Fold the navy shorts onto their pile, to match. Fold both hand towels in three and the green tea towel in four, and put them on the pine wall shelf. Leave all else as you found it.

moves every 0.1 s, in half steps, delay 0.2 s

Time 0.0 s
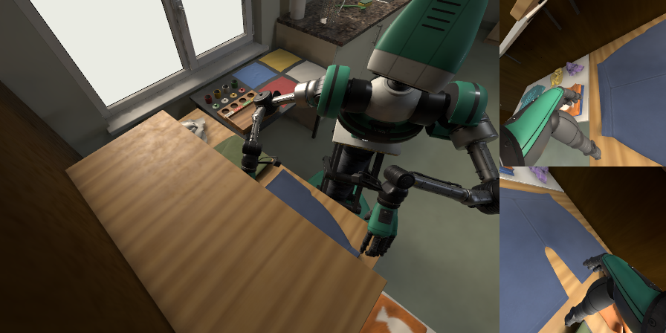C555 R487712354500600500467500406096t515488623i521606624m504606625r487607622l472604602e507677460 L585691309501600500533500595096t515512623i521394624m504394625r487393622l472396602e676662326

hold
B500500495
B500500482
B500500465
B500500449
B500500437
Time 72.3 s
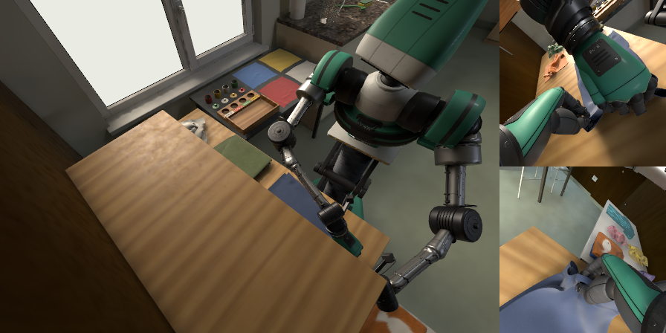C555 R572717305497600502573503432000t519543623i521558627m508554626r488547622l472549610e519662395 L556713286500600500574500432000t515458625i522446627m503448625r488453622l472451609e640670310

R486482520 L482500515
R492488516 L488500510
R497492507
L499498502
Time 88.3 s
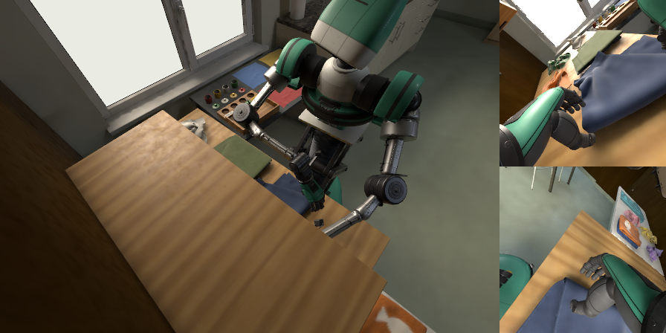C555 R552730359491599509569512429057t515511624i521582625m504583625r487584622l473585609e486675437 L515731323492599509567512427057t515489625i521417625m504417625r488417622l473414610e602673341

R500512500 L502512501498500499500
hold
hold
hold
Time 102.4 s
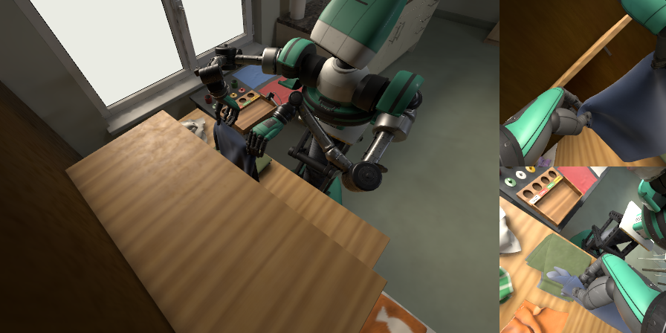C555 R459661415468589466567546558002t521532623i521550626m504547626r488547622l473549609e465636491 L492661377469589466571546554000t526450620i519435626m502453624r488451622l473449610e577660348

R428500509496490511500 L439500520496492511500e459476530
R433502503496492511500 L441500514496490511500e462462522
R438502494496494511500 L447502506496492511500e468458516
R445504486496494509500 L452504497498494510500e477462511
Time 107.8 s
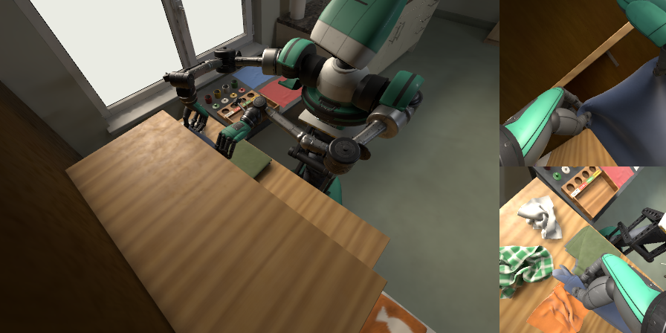C555 R429666412461582458554557562001t521532623i521550626m504547626r488547622l473549609e464637488 L466666377461582458558557558000t526450620i519435626m502453624r488451622l473449610e564647356

R518532522 L518532520
R521536523 L521538523
R521536523 L521538525
R523536524501500498500 L521538523503498499500e500514504
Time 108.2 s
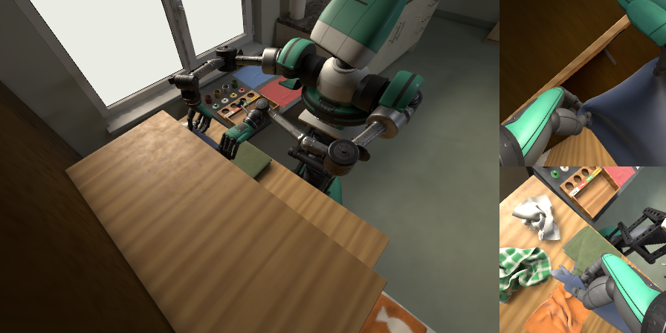C555 R432673416461582457554558561001t521532623i521550626m504547626r488547622l473549609e466638494 L469673381461582458558558558000t526450620i519435626m502453624r488451622l473449610e565651357

R522538525 L521538525
R521538525503500497500 L521538525
R521538523 L523538524501500498500e505534508
R523536524 L521538523503500497500e509544510
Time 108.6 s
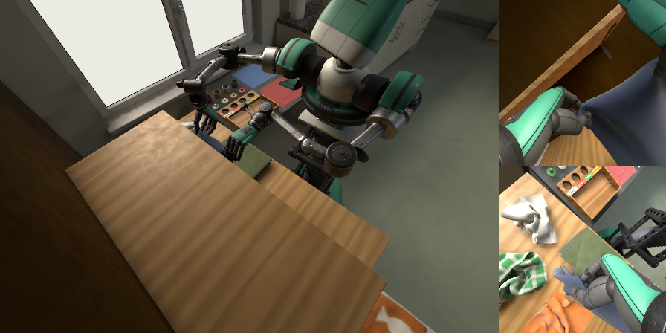C555 R436680420461582458554557561001t521532623i521550626m504547626r488547622l473549609e468639500 L473680386461582458558557559000t526450620i519435626m502453624r488451622l473449610e565655358

R523536524503500499500 L523536524503500497500e508542512
R522534525503498497500 L522534525503500497500e510540514
R524534526504498495500 L523536524e513546516
R524534526504500495500 L523536524503500497500e515550518
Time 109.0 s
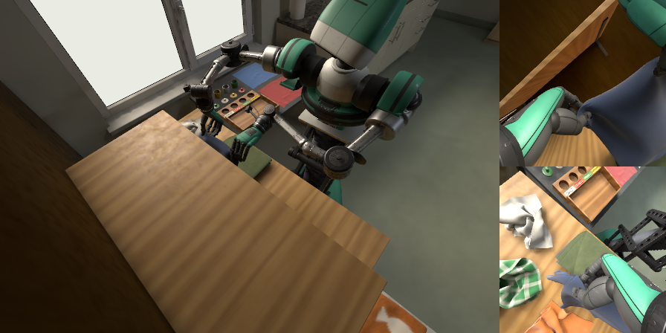C555 R440688425462583460555555563001t521533623i521550626m504547626r488547622l473549609e471639505 L477688391463584460559555560000t526450620i519435626m502453624r488451622l473449610e566663360

R527534525 L525536524503500497500e516552521
R524532526503500497500 L524532526503500497500e517550523
R526532527504500495500 L526534527503500497500e521550525
R526532527504500495500 L526534527506500496500e522548527
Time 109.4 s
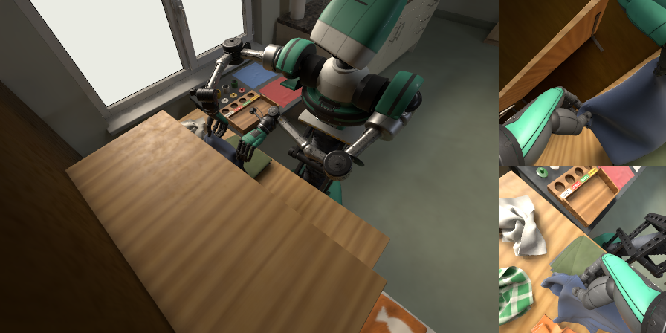C555 R445695430465585461556552564001t521533623i521550626m504547626r488547622l473549609e473638510 L482695396465585462560552561000t526450620i519435626m502453624r488451622l473449610e570673364

R526532527504500495500 L526534527e522548527
R524532526503500497500 L524532526503498497500e523546530
R526532527506500496500 L524532526504498495500e523542530
R526530527507500494500 L524532526507500494500e521532525
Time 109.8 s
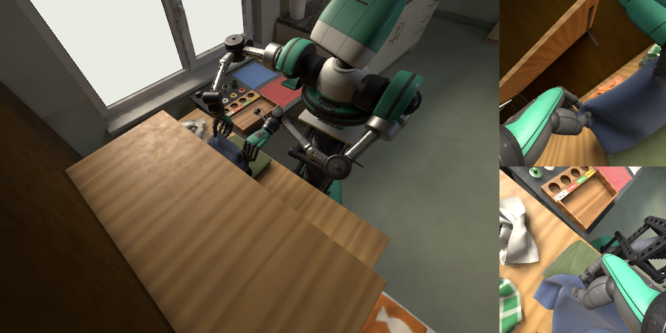C555 R450702436467587464558549566001t521533623i521550626m504547626r488547622l473549609e475637513 L487702401467587464561549562000t526450620i519435626m502453624r488451622l473449610e574683370

R526532527507500492500 L526532527507500494500e523532524
R524532526507500492500 L524532526507500494500e526534527
R524530526507500494500 L524532526508500495500e524532526
R524530526507500494500 L524532526509500493500e524530526
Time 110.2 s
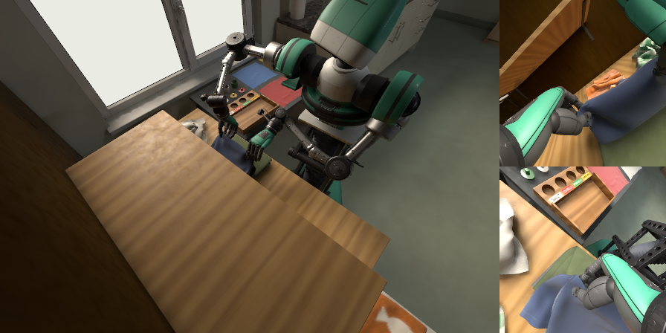C555 R455709441471590468560543568001t521533623i521550626m504547626r488547622l473549609e477636515 L493709407471590468563544564000t526450620i519435626m502453624r488451622l473449610e579690375

R524528526507500494500 L525528524507500492500e526530529
R521522523507500494500 L520524520507500494500
R515516516506500496500 L515518516
R511512511503500497500 L513512511503498497500
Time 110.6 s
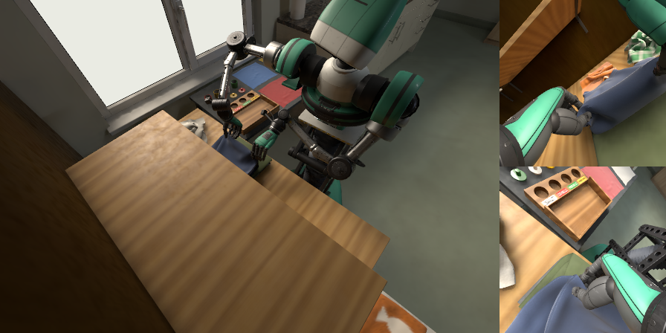C555 R460715447475593472562537569001t521533623i521551626m504547626r488547622l473549609e478636517 L497715412475593473565537566000t526451620i519435626m502453624r488451622l473449610e584695381

R506506507 L506506507
R503502503
hold
hold
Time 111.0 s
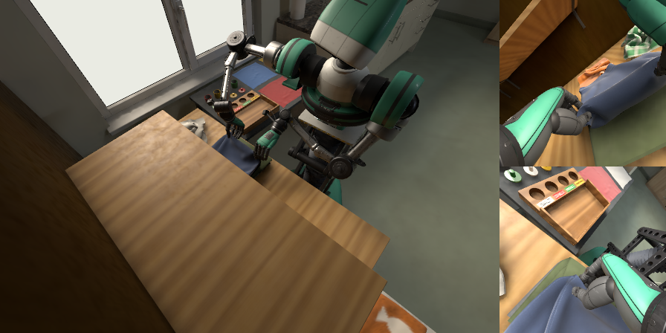C555 R462718449477594474562535570001t521533623i521551626m504547626r488547622l473549609e478636517 L499718414477594475565534567000t526451620i519435626m502453624r488451622l473449610e584696382

hold
hold
hold
L501500498
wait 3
R504502501503500499500 L503502503
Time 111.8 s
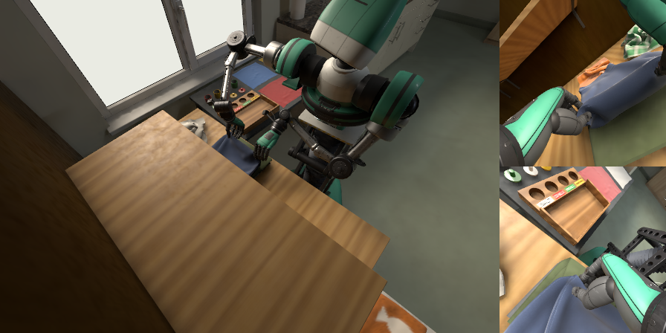C555 R462718449477594474562535570001t521533623i521551626m504547626r488547622l473549609e478636517 L499718414477594475565534567000t526451620i519435626m502453624r488451622l473449610e584696382

R505504504503500497500 L507506505503500499500
R508508507504500495500 L510510508506500496500
R511512511507500494500 L514512509507500494500
R515516512508500495500 L517516513507502492500
R517520513509500493500 L517518513507502492500
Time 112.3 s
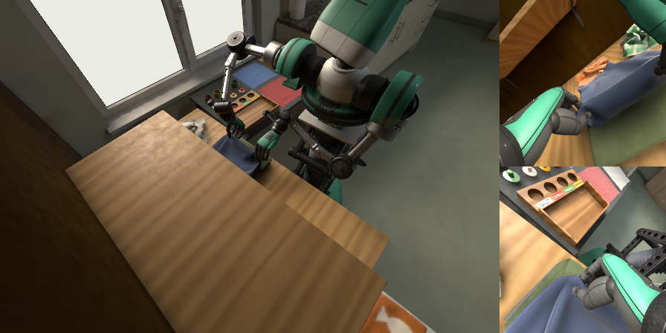C555 R463719450479595476563532571001t521533623i521551626m504547626r488547622l473549609e477637516 L501719415478595477566532568000t526451620i519435626m502453624r488451622l473449610e586697382

R519520513509500493500 L517518513509500493500
R519518513510500491500 L518518515509500493500
R517516513509500493500 L517516513507500492500
R515514512507500494500 L512512509507500494500
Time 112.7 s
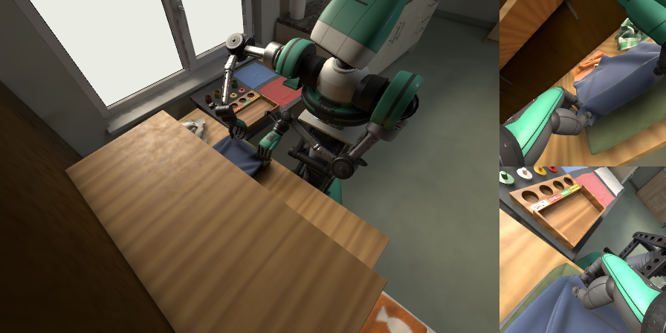C555 R467723453484597482564524573001t521533623i521551626m504547626r488547622l473549609e476638515 L504723418483597482568524569000t526451620i519436626m502453624r488451622l473449610e588699383

R508508507 L507508505e518514520
R503502503501500498500 Le530522539
R502500501 Le538526553
Le538524557
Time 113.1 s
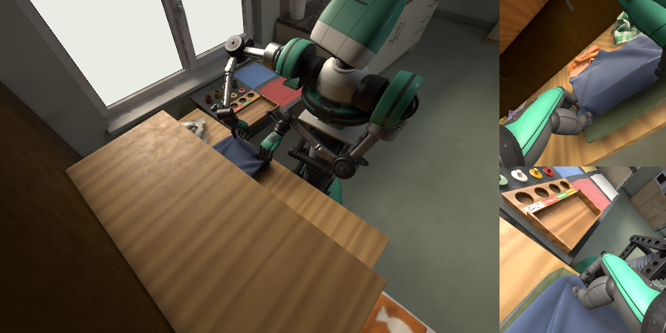C555 R469726455487598486565519574001t521533623i521551626m504547626r488547622l473549609e476639514 L506726420487598486569519570000t526451620i519436626m502453624r488451622l473449610e592701388

Le540520560
R502500501503500499500 L502500501e534514553
R503502503 L504502501501500498500e522508534
R505504504503500497500 L505506504e510504514
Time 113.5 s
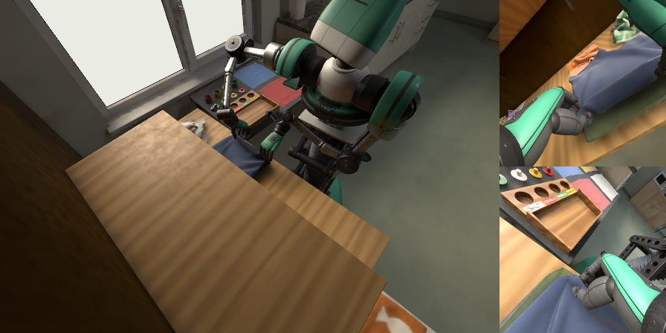C555 R469726455487598486565519574001t521533623i521551626m504547626r488547622l473549609e476639514 L506725420487598486569519570000t526451620i519436626m502453624r488451622l473449610e599705399

hold
hold
hold
hold
